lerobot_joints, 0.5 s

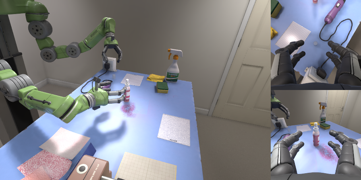R joints 15 39 31 30 116 -104 42, 732 -114 104, 34 93 -11, 94 -34 1, 74, tips 18 -45 147, 18 45 147, -18 45 147, -18 -45 147. L joints 20 10 80 44 144 165 142, 578 230 119, 31 -48 -82, -84 -55 0, 65, tips 18 41 147, 18 -40 147, -18 -40 146, -18 40 146. Torso joints 583. Camera 960 -719 465, -19 85 -48, 96 26 7
{"right_j1.pos": 15.0, "right_j2.pos": 39.4, "right_j3.pos": 30.7, "right_j4.pos": 30.0, "right_j5.pos": 115.9, "right_j6.pos": -104.3, "right_j7.pos": 42.5, "right_grip.pos": 59, "right_thumb_x.pos": 18.1, "right_thumb_y.pos": -45.1, "right_thumb_z.pos": 146.9, "right_index_x.pos": 18.4, "right_index_y.pos": 44.9, "right_index_z.pos": 146.8, "right_middle_x.pos": -18.4, "right_middle_y.pos": 44.9, "right_middle_z.pos": 146.9, "right_ring_x.pos": -18.4, "right_ring_y.pos": -44.9, "right_ring_z.pos": 146.7, "left_j1.pos": 20.2, "left_j2.pos": 10.4, "left_j3.pos": 79.6, "left_j4.pos": 44.1, "left_j5.pos": 143.9, "left_j6.pos": 165.3, "left_j7.pos": 141.7, "left_grip.pos": 52, "left_thumb_x.pos": 18.3, "left_thumb_y.pos": 40.6, "left_thumb_z.pos": 146.9, "left_index_x.pos": 18.4, "left_index_y.pos": -40.4, "left_index_z.pos": 146.5, "left_middle_x.pos": -18.4, "left_middle_y.pos": -39.5, "left_middle_z.pos": 146.1, "left_ring_x.pos": -18.4, "left_ring_y.pos": 40.0, "left_ring_z.pos": 146.4, "t1.pos": 583.2}

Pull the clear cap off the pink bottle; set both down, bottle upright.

{"done": true}
